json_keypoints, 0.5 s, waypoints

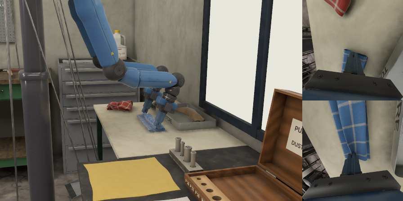R 414 -112 834, -41 0 -91, 91 -2 -41, 2. L 420 132 835, -41 0 -91, 91 -2 -41, 2. Base. Camera -31 -1522 1289, 27 93 -23, 96 -28 1
{"right": {"points": [463.3, -111.9, 943.4, 404.1, -111.4, 838.4, 424.6, -111.9, 829.2]}, "left": {"points": [468.6, 132.3, 944.7, 430.1, 132.0, 830.6, 409.6, 132.4, 839.7]}, "base": [0.0, 0.0, 0.000]}

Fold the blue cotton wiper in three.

{"right": {"points": [462.8, -111.9, 944.5, 404.8, -111.7, 838.9, 423.1, -112.1, 830.8]}, "left": {"points": [468.0, 132.9, 944.6, 428.3, 132.2, 831.0, 410.0, 132.6, 839.1]}}
